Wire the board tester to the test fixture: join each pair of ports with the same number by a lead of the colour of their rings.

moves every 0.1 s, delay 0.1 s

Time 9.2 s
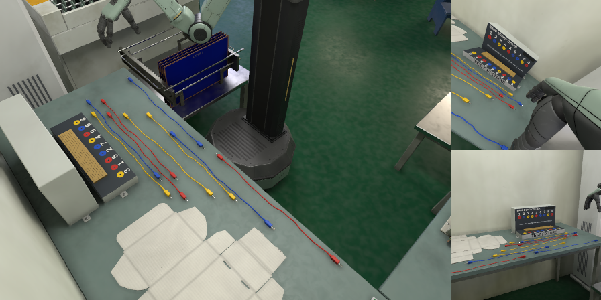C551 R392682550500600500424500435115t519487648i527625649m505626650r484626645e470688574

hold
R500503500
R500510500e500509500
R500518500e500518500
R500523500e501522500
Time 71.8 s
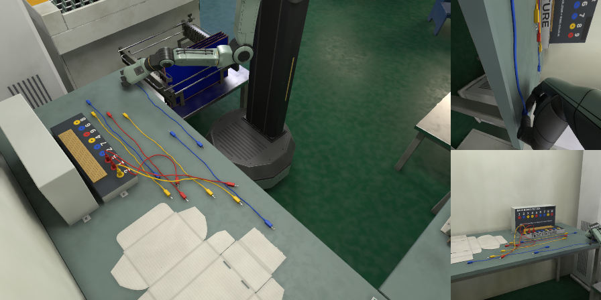C551 R381749566449561560424500435000t523542627i527568630m508552587r487549577e515715573

Rt502517493i501484491m500500496r500500497
Rt503513495i502487493m500500496r500500497
Rt503515493i502485491m500500496r500501497
Rt504519489i503480487m500500496r500501497
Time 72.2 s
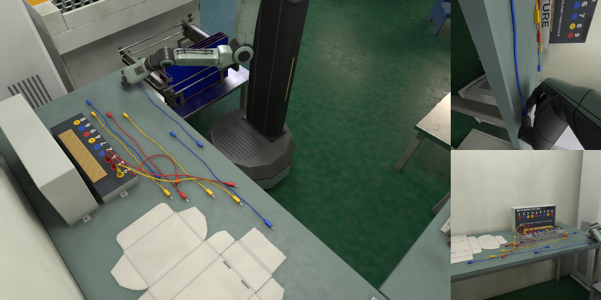C551 R381749566449561560424500435000t522542628i526569631m508552582r487549573e515715573

R500500499t504522488i502478485m500500496r500501497
R501497498t504524485i502476483r500501497
R500489495499500499500m500501498r500501497
R500483491497501499500t504521488i504479486m500501497r500501497
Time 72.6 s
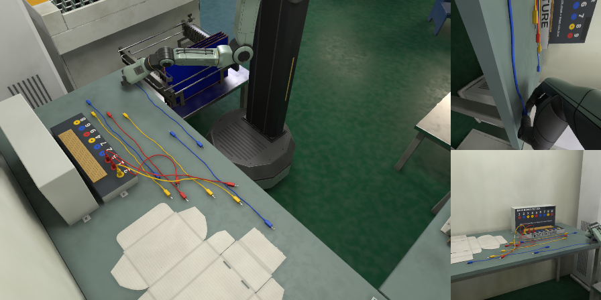C551 R381747565449562560424500435000t522542628i525569631m508552577r487551569e515715573

R501476484495502498500t504517491i504482489r500501497
R501471477492502496500t503513493i503486491m500501498
R501466469488503494500t503514493r500501499
R502464464485504492500t503517491i503483489m500501500r500501501
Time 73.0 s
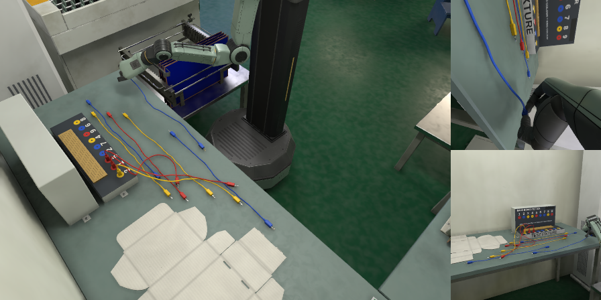C551 R382737557453570555422497438000t522542628i525569631m508554574r487552566e511714572

R502465459484504492500t503519489i502480487m500500501r500500501
R502468455483504491500t504522487i503478484
R503473452482505491500t504524485i503476482
R503478450482505491500t505527483i505473480
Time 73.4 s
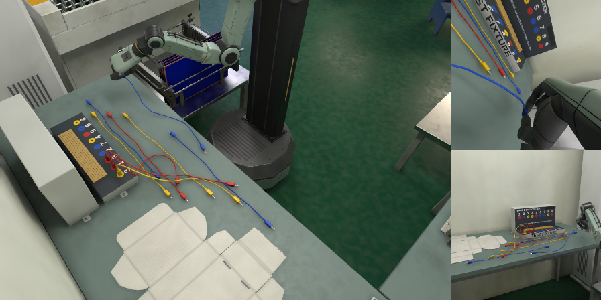C551 R383723537466586538418492444000t522542628i525569631m508554575r487552567e499712566

R503484448482505491500
R503488446482504491500
R504492445482504492500i506473479
R504495445482505492500
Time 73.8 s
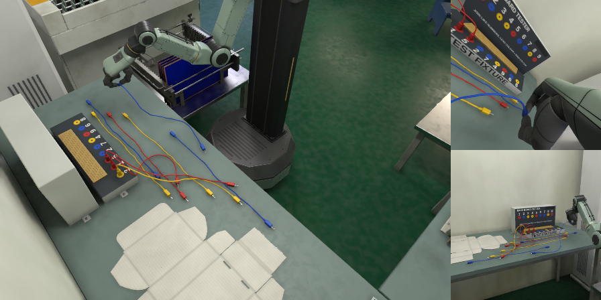C551 R385717513480597516413489453000t521542628i525569631m508554575r487552567e488708558

R504498444482505492500
R504499444483504492500
R503500445482504492500
R503501445482504492500
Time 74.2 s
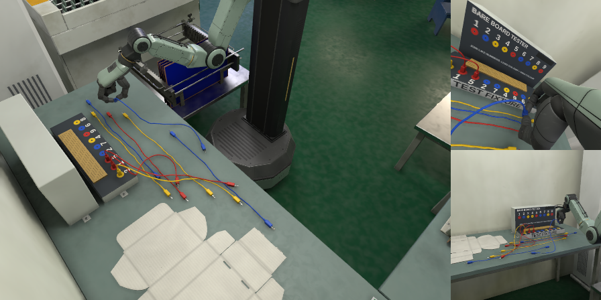C551 R388716487492599491408489462000t521542628i525569631m508554575r487552567e482704550

R503502445482504492500
R501503447482504492500
R496507451482505492500
R491511457482505492500
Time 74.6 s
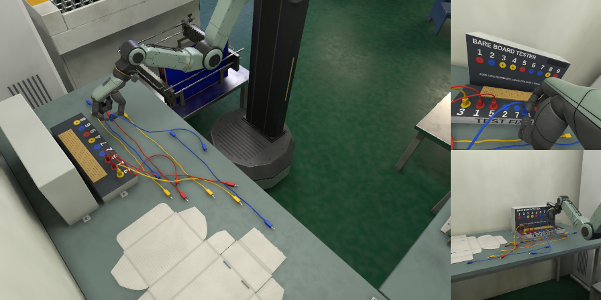C551 R389717462504594466405493471000t521542628i525569631m508554575r487552567e478700543

R486514465483504493500
R483518473484504494500
R482520481487504496500
R484521487491503497500
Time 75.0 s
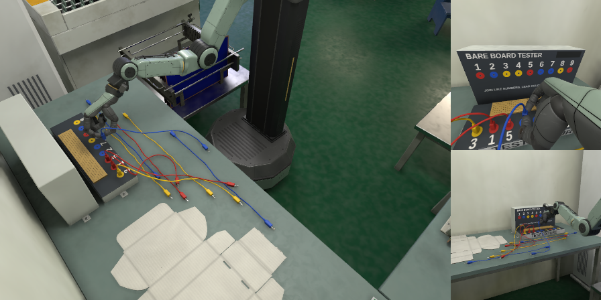C551 R383723446511582444403498478000t521542628i525569631m508554575r487552567e474696540

R489519493495502499500
R494516497497501500500
R496511499
R498507500t507524486i506476482
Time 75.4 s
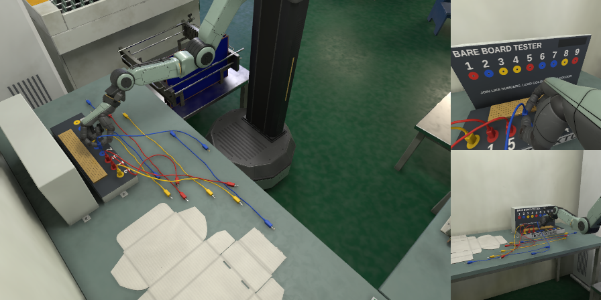C551 R379731443512578438402499479000t521542628i525569631m508554575r487552567e471694538

Rt506520489i504479485m500501498r500501498
R500501501t506516491i504483488
Rt505512494i503487491
Rm500500501r500500501
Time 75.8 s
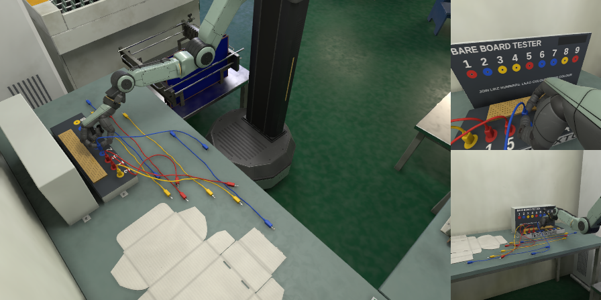C551 R379732443512578438402499480001t524542628i524569631m508555573r487552565e471694538

hold
R499501501
R498502502
R498502502t501512494m500499501r500499501
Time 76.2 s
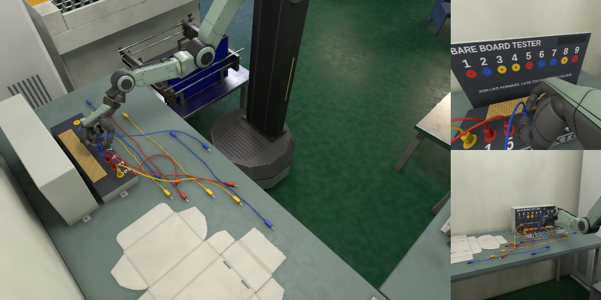C551 R379732443512578438402499480001t525542628i526568630m508555574r487553566e471694539

R499502501
R500503500
R500504500
R500504500
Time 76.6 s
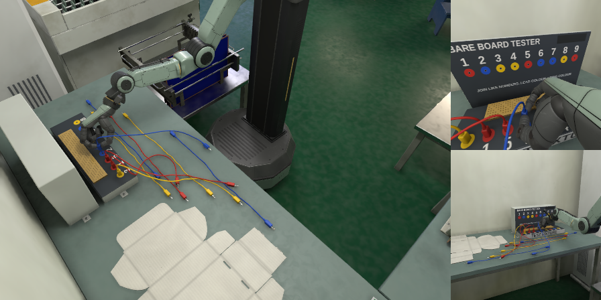C551 R378733443512578438402498480001t525542628i526568630m508554575r487552567e470694539

R500505500
R500506500
R500507500
R500506500
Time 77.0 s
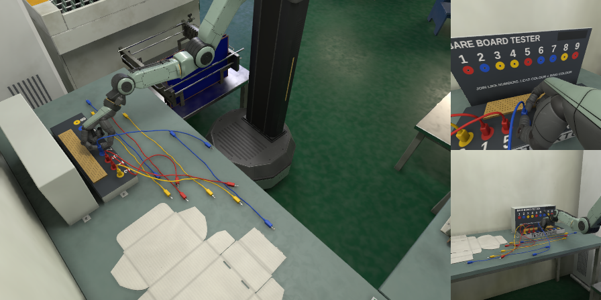C551 R378736443512578438402499480001t525541628i526568630m508554575r487552567e470694539

Rt501514494i501486492
R500503500501500500500t501517492i502484490
Rt502520489i504481488
Rt502523487i505479486
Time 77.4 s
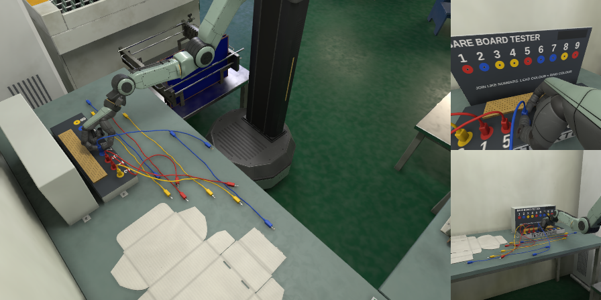C551 R378736443511578438402498480001t525541628i524568630m508554575r487552567e470694539

R501503500501500500500t503527483i506476482
R501503500507500502500t503528482i506474481
R501503500515500504500
R501504500519500504500
R500503500518500504500
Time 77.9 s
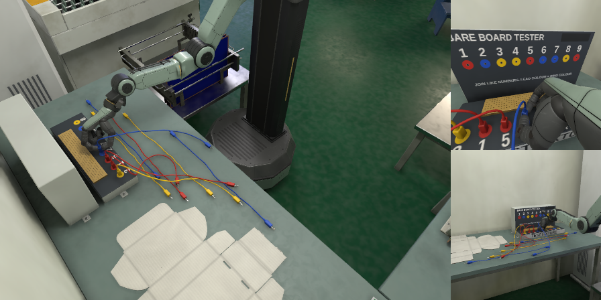C551 R378736444509584447402497480001t525541628i525568630m508554575r487552567e470693536

R500504501512500503500
R500506501
R500508500
R500510499501500500500
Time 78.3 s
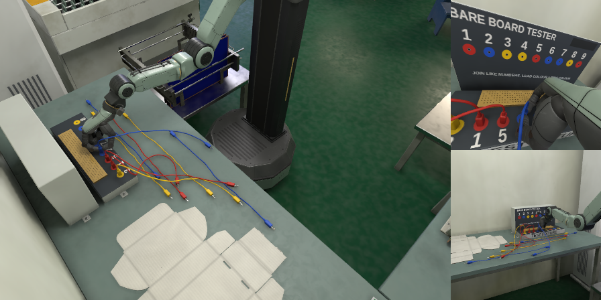C551 R378738445505592462402497479001t526541629i525568630m508554575r487552567e470690532

R500513499
R500515500
R500511500
hold
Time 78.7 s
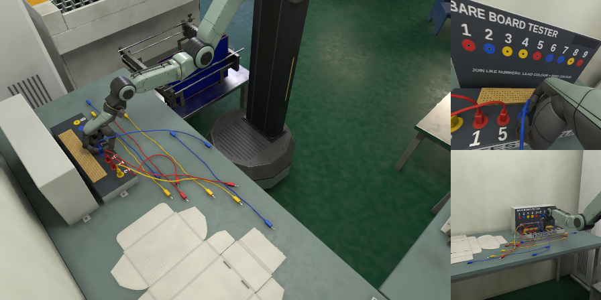C551 R378740445505593463402497479001t527541629i525568630m508554575r487552567e469690532

R501506499t500528482i506475482
hold
R500506499500500499500t500523486i505479486
R500504499t500509496i502491496
R500502499t500499500i500499500
R501501499i500501500
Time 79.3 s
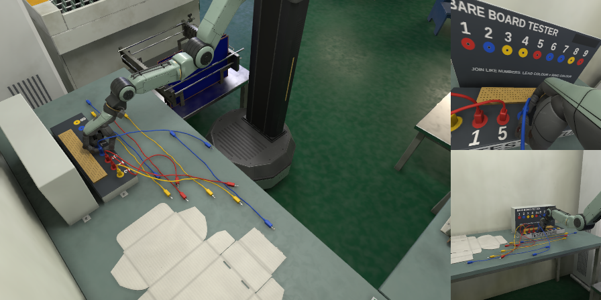C551 R378741445505593463402497479000t527541629i525567630m508554575r487552567e469690532

Rt500499500
Ri500501500
R500499499499500500500t500498500i500502500
R500495499495500499500t499495500i499506500m500499503r500499503
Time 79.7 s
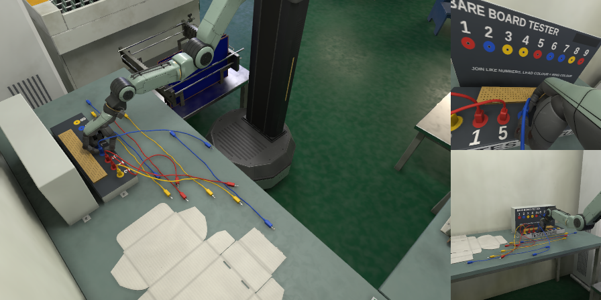C551 R378741445505593463402497479003t527539629i525569630m508554575r487552567e470690532

R500491499490500498500t497496500i499507500m500499507r500497507
R500489500488500497500t496499500i499504500m500500508r500497508
R500490500487500497500t497502500m500500507r500499507
R500490499487499497500m500500506r500500505
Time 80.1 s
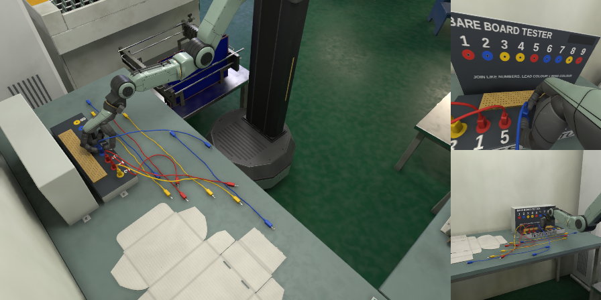C551 R378737444508588452402498480010t524535629i524576630m508553582r487549574e470692535

R501490499487499497500m500499505r500500504
R500493500
R500498500497500500500m500500502
hold
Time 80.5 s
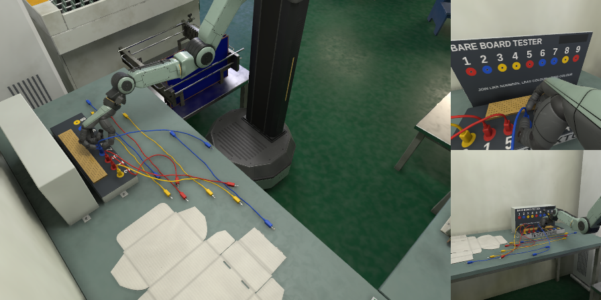C551 R379733443511578439402498479008t523537629i524576630m508552588r487548579e471694538

hold
Ri500499500
Rt500503500i501496500
Rt500504500
Ri501496500
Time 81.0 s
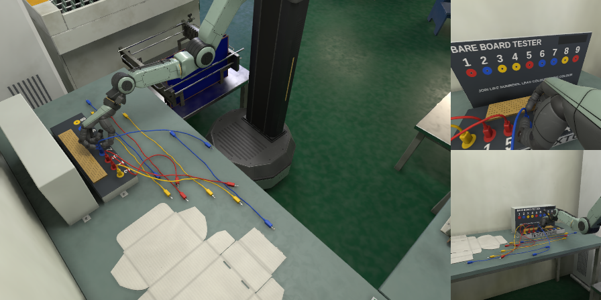C551 R379733443511578438402497479006t523538629i524575630m508552589r487548580e471694539

Rt500503500i500496500
Rt500497500i500496500
Ri500496500
Ri500496500
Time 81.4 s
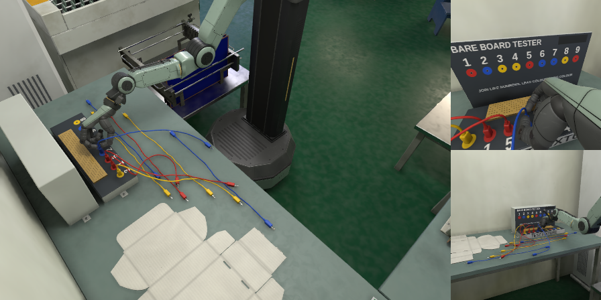C551 R379733443511578438402497479001t523541629i525569630m508553589r487548580e471694539

Ri501496500
Ri501495500
Rt500508497i501495497m500500499r500500499
Rt502519492i503487491m500500496r500500497
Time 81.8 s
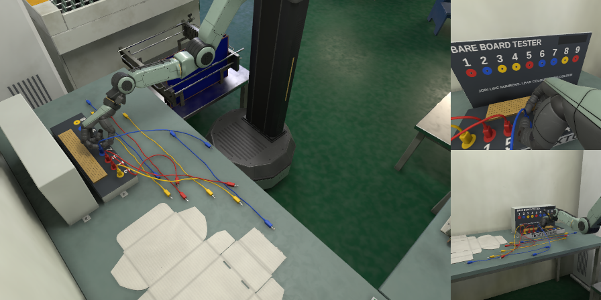C551 R379733443511578438402497479002t522538629i525565631m508553589r487548580e471694539

R501500500t504528485i505478483r500500496
Rt504531482i506474480m500500496r500500496
R500501500t505531481m500500496r500500497
R500504500t505532480i507472478m500500496r500500497
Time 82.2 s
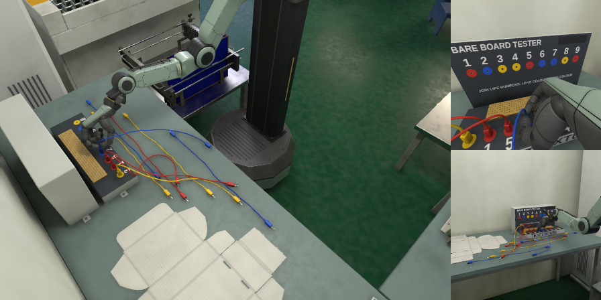C551 R379733443511578438402497479000t522541629i525565631m508553585r487548576e471694539

R500509500t505532479m500500496r500500497
R500513500m500500496r500501497
R500518500i507471477m500500496r500501497
R500524500501500499500
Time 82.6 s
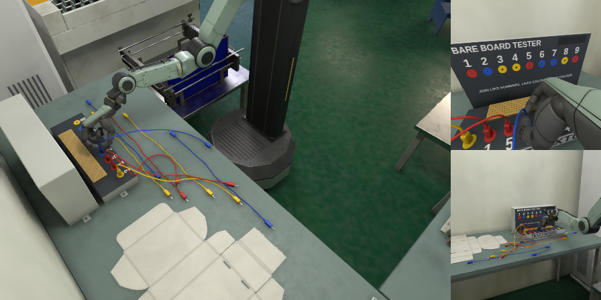C551 R379733443510577437402496479000t522542629i525565632m508553580r487549572e471694539

R500525499m500501498r500501497
R501525500
hold
R502524501i506473480m500500499r500502499
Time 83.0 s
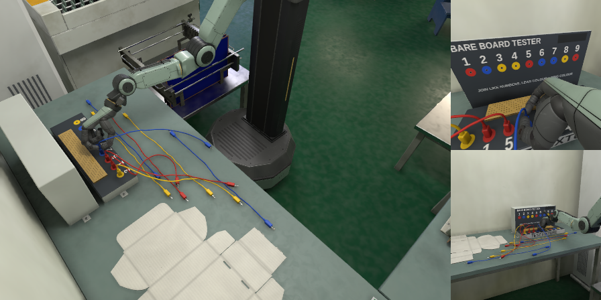C551 R378734442510577437402496480000t522540630i525564630m508554577r487550568e470694538

hold
hold
R502517501
R502511501
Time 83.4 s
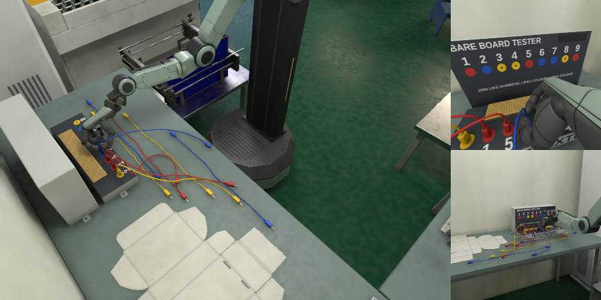C551 R378735442510577437402496480000t523540630i526564629m508554576r487552567e470694538

R502506501
R502503501
R502500501t505534476i506473480
R502499501
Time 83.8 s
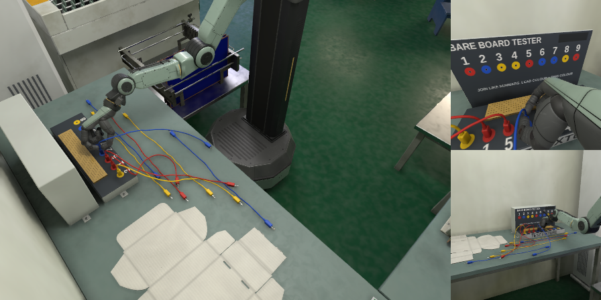C551 R378734442511578438402497480000t523540631i525564630m508554576r487552567e470694538

R501499501t505535475i506472479
hold
Ri507471477
hold
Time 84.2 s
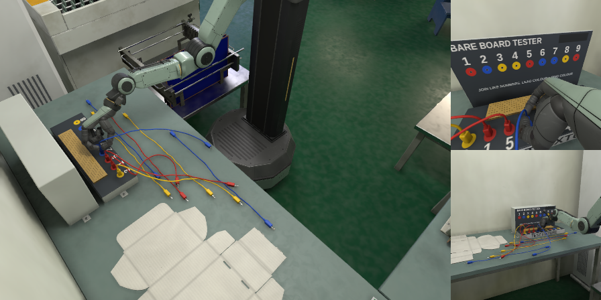C551 R379734442511578438402498479000t522542631i525564631m508554576r487552567e471694538

hold
Rt505528481i505479483m500500503r500499502
R500501501t502510492i501497494m500499508r500498506
R500502501t501495498i499512499m500498510r500497510
R500502501t501491500i498515500m500500506r500499508
Rt500489501i498515501m500500503r500499506
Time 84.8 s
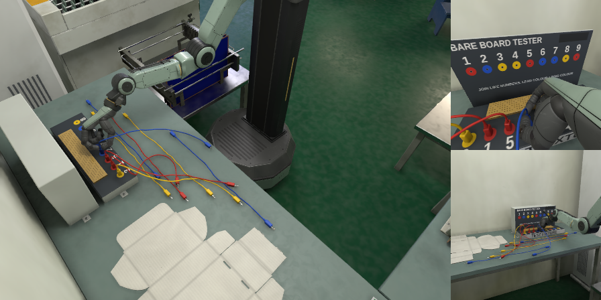C551 R379734442511578438402498479000t523542629i525567629m508552583r487550573e471694538

Rt500495499i499507500m500500504
R500497501i500501500m500500504r500499502
R499493503t500501499i500498500
R498488507
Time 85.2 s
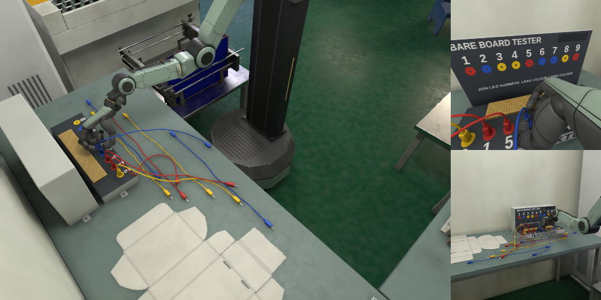C551 R379734443511578438402497479014t523533629i523581630m508552589r487548579e471695539

R497484511502500501500
R495478517505499502500
R492474523508497503500
R488472529512496506500
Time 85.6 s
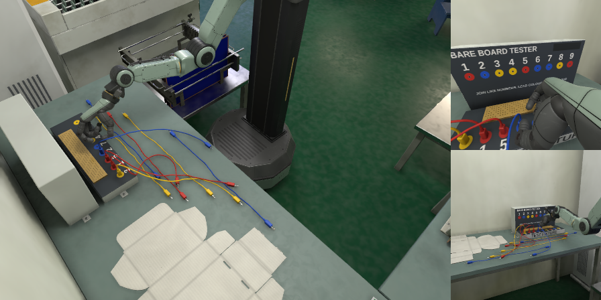C551 R377727448510580441402496479013t523534629i523579630m508552589r487548580e471695540

R485472534517495508500
R483475537520495509500
R480480541522494510500
R479487544523494511500
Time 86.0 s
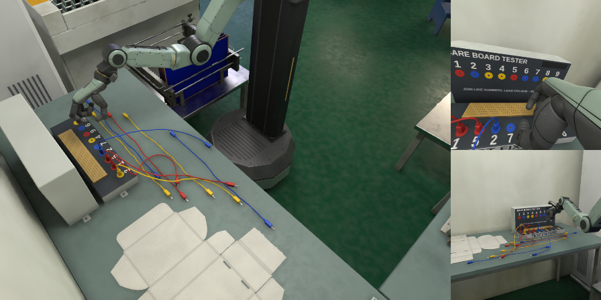C551 R371716463503592461405491471013t523534629i523579630m508552589r487548580e467693542

R478491546524494511500
R477496547524494511500
R477499547523494511500
R478502546523494511500
